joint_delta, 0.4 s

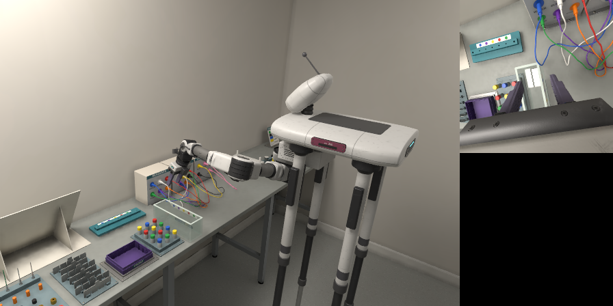R joints -90 108 89 108 86 67 161, 710 292 223, 37 11 -92, -1 -99 -12, 52. Torso joints 674. Base. Camera -398 1359 966, 55 -76 -35, -80 -60 6

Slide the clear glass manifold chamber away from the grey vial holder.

R450457520479459565582558
